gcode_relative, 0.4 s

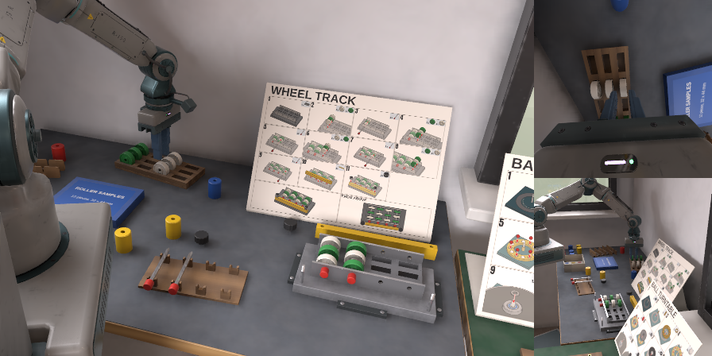R 595 -207 75, 0 0 -100, -82 57 0, 20. Base. Camera -526 -219 648, 85 -20 -50, -19 -98 7

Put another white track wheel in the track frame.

G91 G1 X0.2 Y0.9 Z-23.4
